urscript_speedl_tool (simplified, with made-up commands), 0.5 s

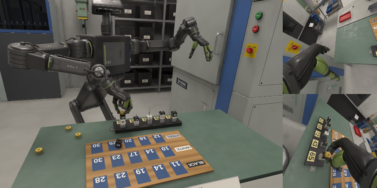R -81 373 766, -1 100 -1, 100 1 -2, 17, tips 14 31 124, 23 64 125, 6 61 123, -10 41 57, -22 41 52. L 352 143 1060, 0 100 0, -71 0 70, 96, tips 15 12 123, 21 -106 124, 4 -106 125, -13 -107 122, -28 -104 102. Base. Camera 480, 1 34 94, 100 -3 0

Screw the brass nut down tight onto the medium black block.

right: speedl(in_tool([0.000, 0.001, 0.000, -0.01, 0.01, 1.65]), a=5)
right: rq_move(250)
right: set_thumb([0.000, -0.007, 0.003])
right: set_index([0.000, 0.003, 0.001])
right: set_middle([0.000, 0.001, 0.000])
right: set_ring([-0.002, 0.002, -0.002])
right: set_little([0.000, 0.000, 0.000])
left: speedl(in_tool([0.000, 0.001, 0.000, 0.00, 0.00, 0.00]), a=5)
left: rq_move(0)
left: set_thumb([0.000, 0.000, 0.000])
left: set_index([0.000, 0.000, 0.000])
left: set_middle([0.000, 0.000, 0.000])
left: set_ring([0.000, 0.000, 0.000])
left: set_little([0.000, 0.000, 0.000])
set_base([0.000, 0.000, 0.000])
